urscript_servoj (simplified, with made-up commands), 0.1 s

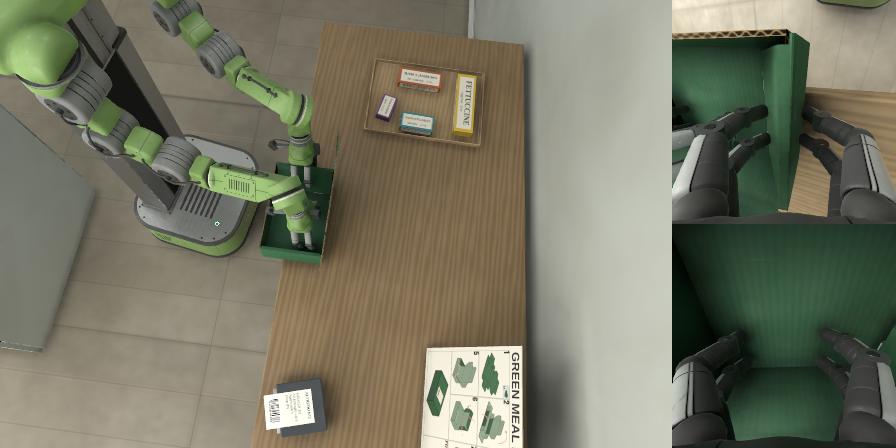R joints 4 2 61 43 44 -120 -62, 593 -216 821, 17 4 -98, -17 98 1, 80, tips 18 -48 147, 18 48 147, -18 48 147, -18 -48 147. L joints -26 2 64 41 48 -115 -15, 536 -75 838, 13 -25 -96, -14 95 -27, 35, tips 18 26 146, 18 -25 145, -18 -23 145, -18 25 145. Torso joints 639. Base. Camera 779 -621 2089, -9 33 -94, 96 30 1
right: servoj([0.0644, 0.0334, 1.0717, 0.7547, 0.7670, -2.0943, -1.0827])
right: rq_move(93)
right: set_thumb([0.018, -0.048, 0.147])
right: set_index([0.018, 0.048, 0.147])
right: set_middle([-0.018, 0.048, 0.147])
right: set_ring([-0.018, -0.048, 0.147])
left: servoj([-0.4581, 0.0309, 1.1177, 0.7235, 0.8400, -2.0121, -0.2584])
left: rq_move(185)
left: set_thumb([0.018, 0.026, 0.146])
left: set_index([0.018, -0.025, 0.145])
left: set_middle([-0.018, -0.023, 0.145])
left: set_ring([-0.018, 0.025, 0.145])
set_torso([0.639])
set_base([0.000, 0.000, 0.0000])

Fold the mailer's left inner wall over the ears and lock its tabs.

right: servoj([0.0562, 0.0224, 1.0336, 0.7727, 0.7218, -2.0410, -1.1096])
right: rq_move(98)
right: set_thumb([0.018, -0.047, 0.147])
right: set_index([0.018, 0.046, 0.149])
right: set_middle([-0.018, 0.048, 0.146])
left: servoj([-0.4703, 0.0635, 1.0724, 0.6995, 0.8065, -1.9832, -0.2700])
left: rq_move(192)
left: set_thumb([0.018, 0.024, 0.146])
left: set_index([0.018, -0.023, 0.145])
left: set_middle([-0.018, -0.020, 0.145])
left: set_ring([-0.018, 0.020, 0.145])
set_torso([0.638])
set_base([0.000, 0.000, -0.0001])
